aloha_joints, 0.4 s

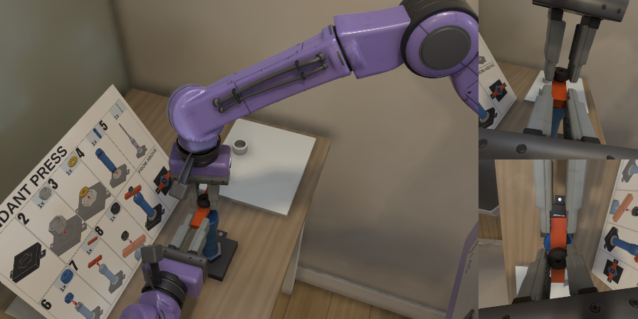R joints 136 -12 23 74 12 -72 116, 556 -27 204, 0 0 -100, 92 39 0, 24. L joints 103 38 45 95 65 -48 48, 547 17 182, 20 -98 -9, -98 -20 0, 19. Torso joints 769. Base. Camera 256 383 871, 32 -58 -74, -88 -48 -1
[1.797, 0.664, 0.791, 1.664, 1.142, -0.829, 0.830, 0.20, 2.373, -0.215, 0.401, 1.294, 0.203, -1.253, 2.017, 0.26, 0.769, 0.000, 0.000, 0.000]

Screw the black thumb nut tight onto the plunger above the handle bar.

[1.796, 0.663, 0.791, 1.663, 1.142, -0.831, 0.831, 0.00, 2.350, -0.185, 0.442, 1.284, 0.143, -1.273, 1.831, 0.42, 0.769, 0.000, 0.000, 0.000]
